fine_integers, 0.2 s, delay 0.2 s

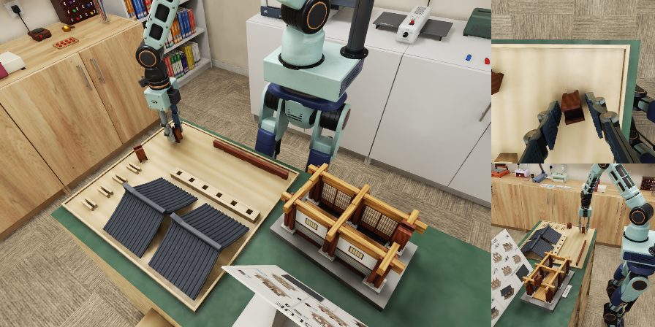R 399 -273 45, 0 1 -100, -96 -27 0, 42. Base. Camera 880 407 691, -54 -43 -72, -57 82 -6
39916,-27266,4527,-24962,19008,65,4184,0,0,0

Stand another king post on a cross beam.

39924,-27269,4516,-24958,19008,44,1482,1,-23,0
